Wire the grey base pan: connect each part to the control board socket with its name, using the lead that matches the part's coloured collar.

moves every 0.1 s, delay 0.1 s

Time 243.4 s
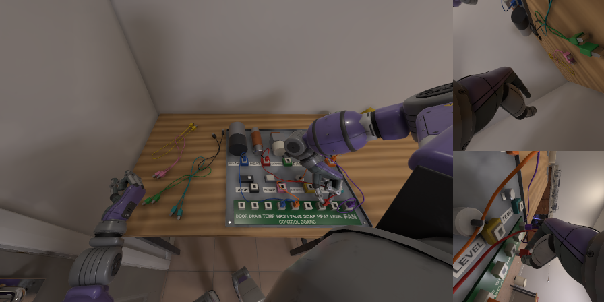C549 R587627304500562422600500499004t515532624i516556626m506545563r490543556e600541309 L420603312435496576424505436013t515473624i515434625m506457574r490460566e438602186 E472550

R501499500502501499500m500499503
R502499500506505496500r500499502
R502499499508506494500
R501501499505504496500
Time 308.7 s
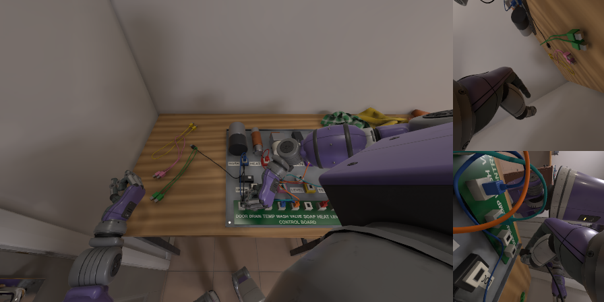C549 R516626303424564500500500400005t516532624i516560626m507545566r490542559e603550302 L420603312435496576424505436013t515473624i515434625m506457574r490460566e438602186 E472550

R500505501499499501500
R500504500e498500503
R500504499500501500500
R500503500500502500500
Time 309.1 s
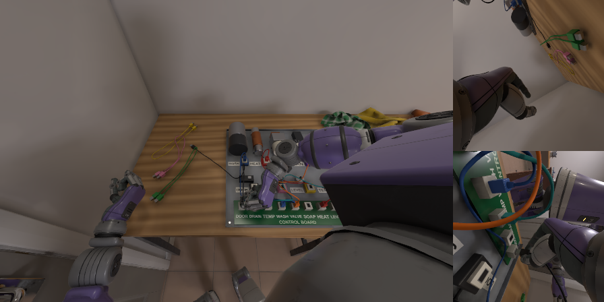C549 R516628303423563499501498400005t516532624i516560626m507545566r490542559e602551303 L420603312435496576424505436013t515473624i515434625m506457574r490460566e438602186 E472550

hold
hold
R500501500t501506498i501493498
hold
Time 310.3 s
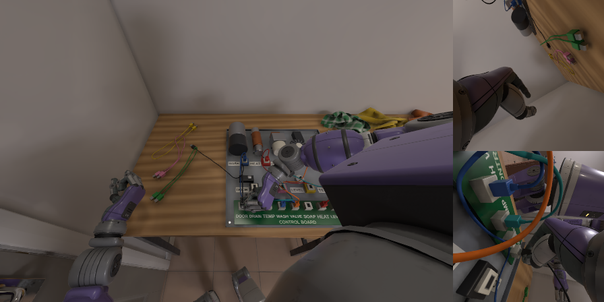C549 R516630303423563505492498400003t514534624i516559625m507545563r490543556e603551302 L420603312435496576424505436013t515473624i515434625m506457574r490460566e438602186 E472550

R500504502
hold
hold
R500501500t506516495i504481493
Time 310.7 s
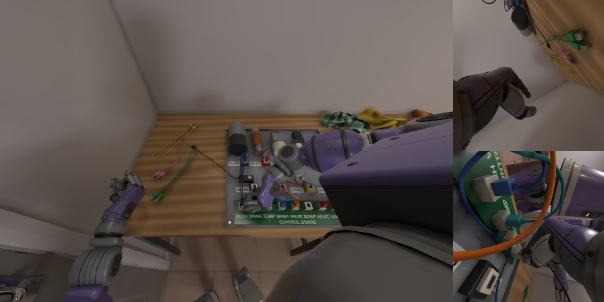C549 R516631303422563504493498400003t514534624i516560625m507545563r490543556e603551302 L420603312435496576424505436013t515473624i515434625m506457574r490460566e438602186 E472550

R500499498t505515495i503483494
R499499498t501505498i501494498
Rt499500500i499501500
R500500500t499499500i499502500
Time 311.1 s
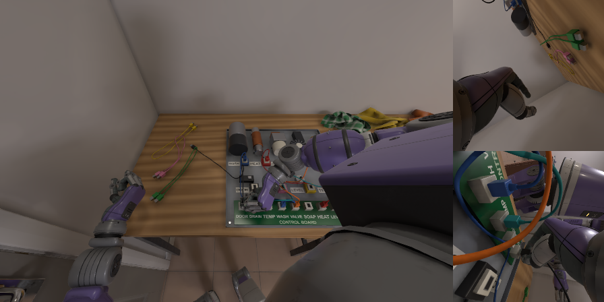C549 R516630303423563505492498400004t515533624i516559625m507545563r490543556e603550302 L420603312435496576424505436013t515473624i515434625m506457574r490460566e438602186 E472550

Rt499499500i499503500
Rt500498500
hold
Ri500501500
R500499500i500501500m500500502r500498504
R499493501500495500500t501499500i500501500m500499507r500497506
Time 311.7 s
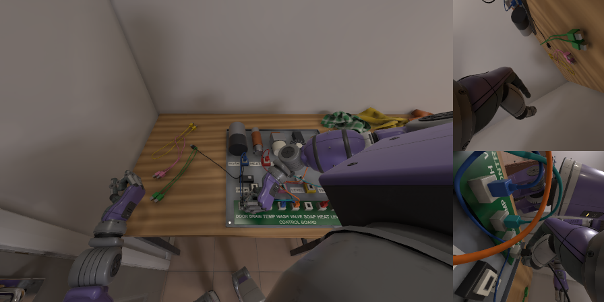C549 R516630303423563505492498400008t514530624i515563625m507545563r490543556e603550302 L420603312435496576424505436013t515473624i515434625m506457574r490460566e438602186 E472550

R499488502501491500500i500501500m500499505r500497507
R499488502r500499506
R499491500500497500500m499499504
hold
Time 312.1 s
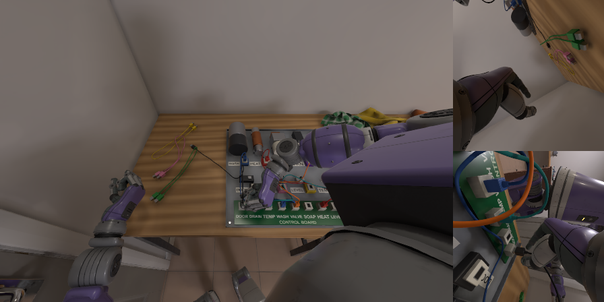C549 R516626303423563499500499400009t515529624i515564625m507544569r490540564e603550303 L420603312435496576424505436013t515473624i515434625m506457574r490460566e438602186 E472550

Rr500500501
R500500500m500500502
Rt500504500i500495500m500501502
Rm500501502
Ri500495500
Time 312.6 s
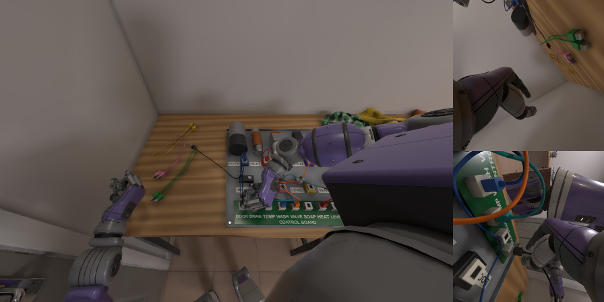C549 R516625303423563498501499400006t515531624i515562626m506543573r490540566e603549303 L420603312435496576424505436013t515473624i515434625m506457574r490460566e438602186 E472550

Rt500503500i500495500
Rt500503500
Rt500503500i500497500
Rt500499500
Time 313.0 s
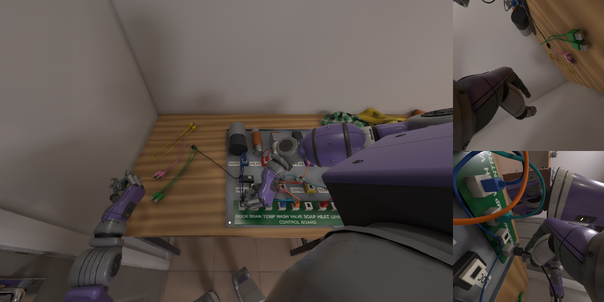C549 R516625303423563498501499400000t515535624i516557626m506543574r490540566e603549303 L420603312435496576424505436013t515473624i515434625m506457574r490460566e438602186 E472550

Rt500506498i501492497m500500499
R500502501t502513495i503485494m500500497r500500498
R500505502t502521492i504478490r500500497
R501508502t503522491i505477489m500500497
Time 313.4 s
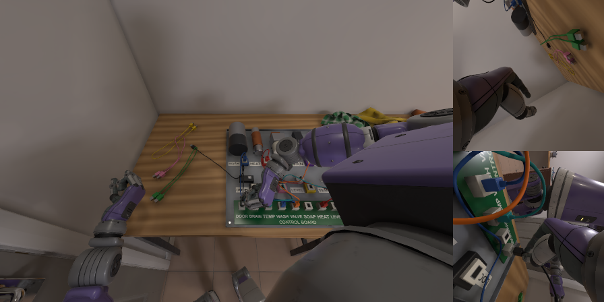C549 R516625303422563498501499400000t515538623i517554625m506543572r490540565e603549303 L420603312435496576424505436013t515473624i515434625m506457574r490460566e438602186 E472550

R501511502t503522491i504477489m500500497r500500497
R501513503m500500497r500500497
R502513503t504520492i504478490m500500497
R502513504t506518493i504479490m500500497r500500497
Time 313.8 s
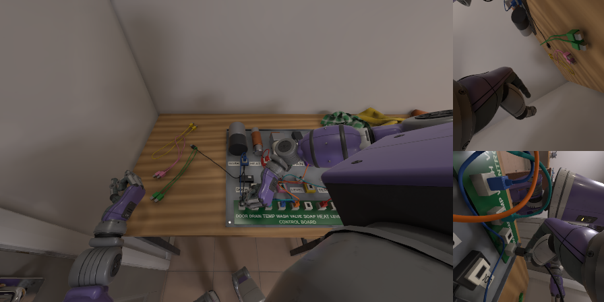C549 R516627304422562498501498400000t511539622i516554625m506544569r490540561e602551304 L420603312435496576424505436013t515473624i515434625m506457574r490460566e438602186 E472550

Rt506515495i504480492m500500497
Rt505513496i503482493m500500497r500501497
Rt505511497i503484494m500500497
Rt505509498i502486495
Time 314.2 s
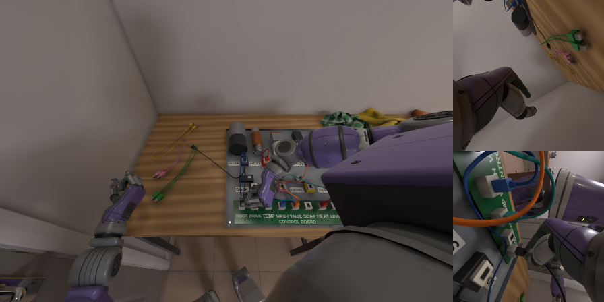C549 R516628304422562497502498400000t511540623i516555626m506544565r490540558e602552304 L420603312435496576424505436013t515473624i515434625m506457574r490460566e438602186 E472550

Rt505506499i502488496m500501498r500501499
R499509503t505503499i502491497r500502499
R499508503t505503499m500501500
R499503501t504500500i501494498m500500502r500500502
R498495499t503494501i500503500m500499505r500499505
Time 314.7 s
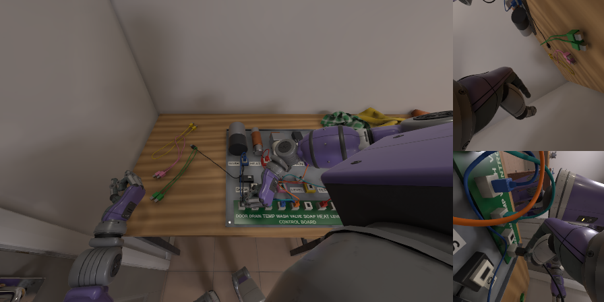C549 R516628304422562497501498400000t512539623i516556626m506545563r490542556e602551304 L420603312435496576424505436013t515473624i515434625m506457574r490460566e438602186 E472550

R498493498t502490501i499509500m500499508r500497507
R499494499t501489501i499511500m500499505r500498507
R503495499t500493501m500500502r500499505
R506492500t500497500m500500502
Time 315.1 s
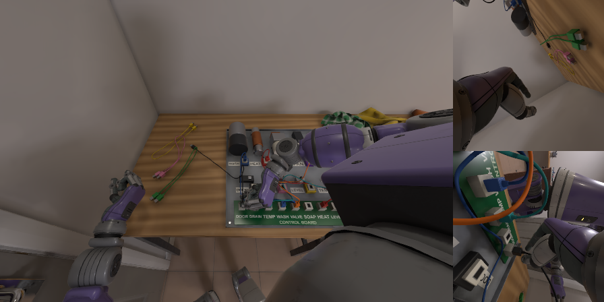C549 R516626303423563498501499400007t515531624i516562626m506544570r490540563e603550303 L420603312435496576424505436013t515473624i515434625m506457574r490460566e438602186 E472550

R511484500
R516475501m500500502
R507466504500501500500m500500502
R492460508499503500500
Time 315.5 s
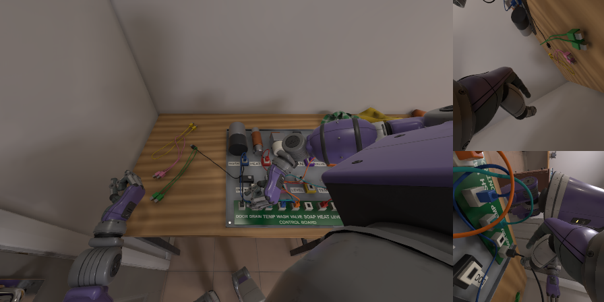C549 R520619303423563499501499400012t515528624i515567626m506544572r490540566e606544300 L420603312435496576424505436013t515473624i515434625m506457574r490460566e438602186 E472550

R481463514498512501500m500500502
R477471519497523502500
R477481521495530503500
R478488521493532505500
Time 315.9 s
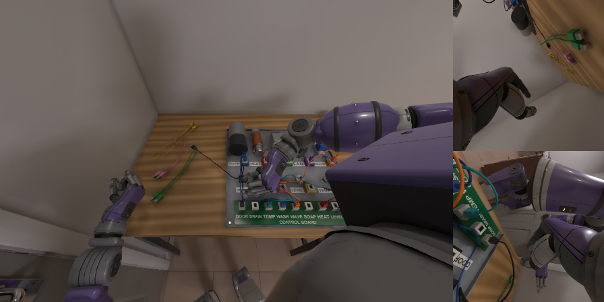C549 R514605309423563511484497401012t515528624i515567626m507543574r490540566e609537298 L420603312435496576424505436013t515473624i515434625m506457574r490460566e438602186 E472550

R479494521490531507500
R481497521488530508500
R482499521487529509500
R482501520486528509500
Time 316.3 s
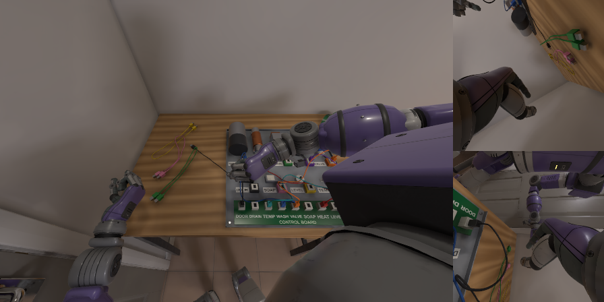C549 R506600319428560536444481419012t515528624i515567626m507543574r490540566e609536297 L420603312435496576424505436013t515473624i515434625m506457574r490460566e438602186 E472550

R483503519485527510500
R484504519484526510500e496525499
R485505519483525511500
R485506520482525513500
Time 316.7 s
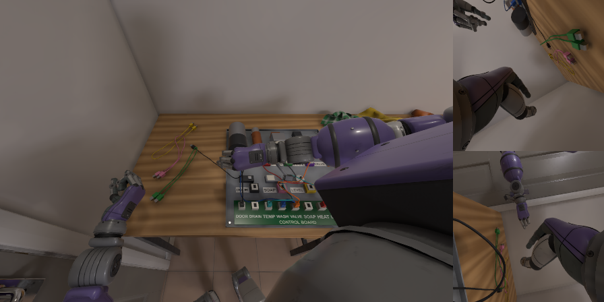C549 R499601327436560549423458452012t515528624i515567626m507544574r490540566e608543298 L420603312435496576424505436013t515473624i515434625m506457574r490460566e438602186 E472550

R486506520482524513500
R488506518483522512500e492550477
R489505517483521512500e489541483
R488506518482521513500
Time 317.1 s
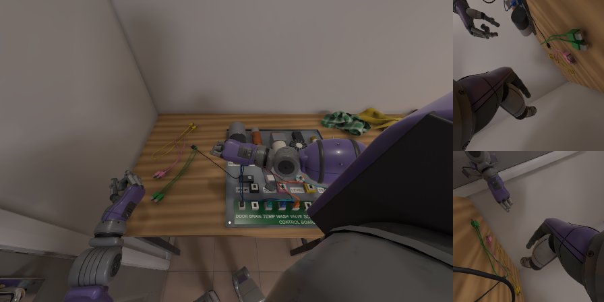C549 R493602335442562553423436491012t515528624i515567626m507544574r490540566e605561292 L420603312435496576424505436013t515473624i515434625m506457574r490460566e438602186 E472550

R487508519480522514500
R487508518480522514500
R487507517480521514500
R487507517480521515500
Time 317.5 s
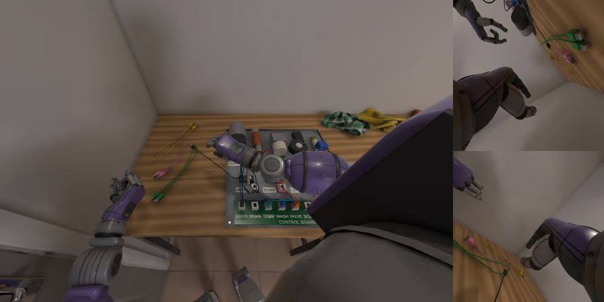C549 R488605343446566552441426532012t515528624i515567626m507544574r490540566e598574290 L420603312435496576424505436013t515473624i515434625m506457574r490460566e438602186 E472550

R487508518480521515500
R487508518480521515500
R487508518480521515500
R488508518480521515500
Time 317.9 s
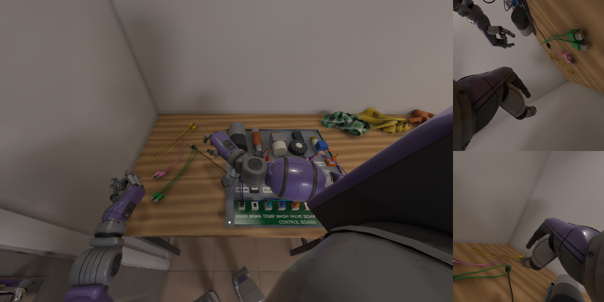C549 R482608350446569549472431567012t515528624i515567626m507544574r490540566e587585290 L420603312435496576424505436013t515473624i515434625m506457574r490460566e438602186 E472550

R488509518480521515500
R487510518480521515500
R487511518481521514500
R488511518481522514500
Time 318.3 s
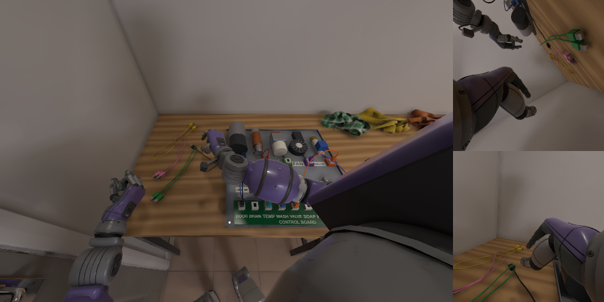C549 R477612358445571544508452587012t515528624i515567626m507544574r490540566e572595288 L420603312435496576424505436013t515473624i515434625m506457574r490460566e438602186 E472550

R487512518480523513500
R487514518480522513500
R487516519482521512500
R487519518485517509500
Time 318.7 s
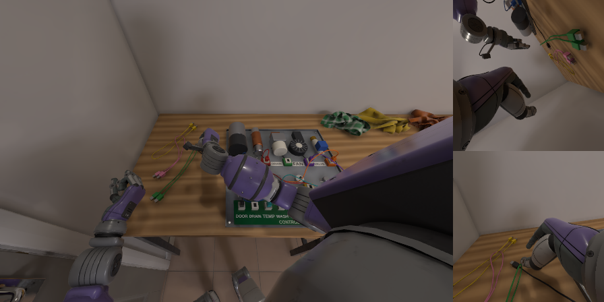C549 R472618365444572542543482588012t515528624i515567626m507544574r490540566e553601288 L420603312435496576424505436013t515473624i515434625m506457574r490460566e438602186 E472550

R488520516490511505500
R492520512496505502500
R496516508e493497504
R498509503e499498503
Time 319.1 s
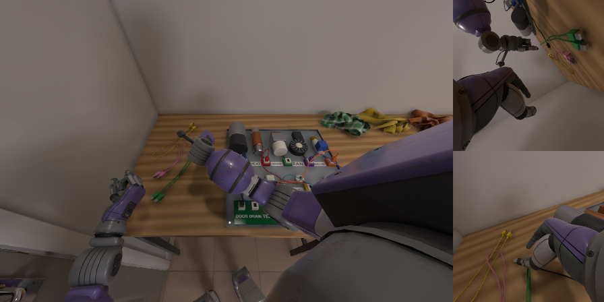C549 R467626372445573540559500581012t515528624i515567626m507544574r490540566e540600289 L420603312435496576424505436013t515473624i515434625m506457574r490460566e438602186 E472550

hold
hold
hold
hold
